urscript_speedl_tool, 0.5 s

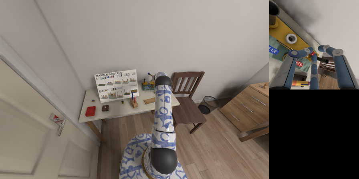R 236 658 843, 9 64 76, 89 -39 22, 16, tips 0 -12 147, 18 11 147, -13 8 148. Base. Camera 1598, 0 70 71, 100 0 0

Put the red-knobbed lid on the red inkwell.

speedl(in_tool([-0.005, 0.007, 0.021, 0.00, 0.00, 0.00]), a=5)
rq_move(252)
set_thumb([0.000, 0.000, 0.000])
set_index([0.000, 0.000, 0.000])
set_middle([0.000, 0.000, 0.000])
set_base([0.000, 0.000, 0.000])
